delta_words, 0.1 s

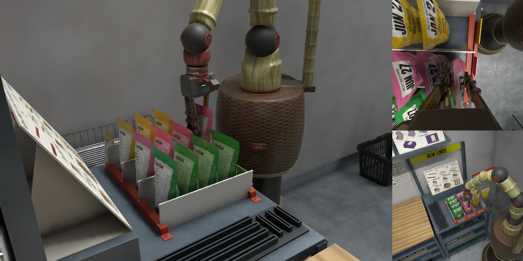R -4 452 1027, 0 100 1, 81 -1 59, 28. Base. Camera 600, -1 40 92, 100 3 0

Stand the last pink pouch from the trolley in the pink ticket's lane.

R down 23 tipnear 1 close 1 B500500500
